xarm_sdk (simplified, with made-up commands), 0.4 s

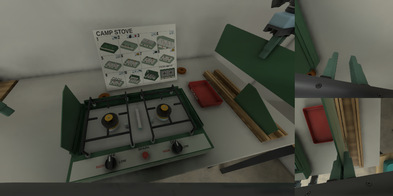R 569 -420 1117, 0 -2 -100, 26 -96 2, 2. L 369 409 1057, 1 -1 -100, 21 98 0, 26. Base. Head 0 49. Camera 188 0 1319, 65 0 -76, 0 -100 0
right.set_servo_cartesian([569.3, -420.3, 1117.4, 179.0, 0.3, 15.3])
right.set_gripper_position(18)
left.set_servo_cartesian([369.0, 409.4, 1056.8, -179.8, 0.4, 167.7])
left.set_gripper_position(204)
base.move(0.0, 0.0, 0.0)
head.move(0.0, 49.1)

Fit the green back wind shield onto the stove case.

right.set_servo_cartesian([560.5, -312.2, 1144.9, 179.0, 0.2, 40.1])
right.set_gripper_position(0)
left.set_servo_cartesian([369.1, 409.7, 1057.1, -179.7, 0.5, 167.7])
head.move(0.2, 49.1)
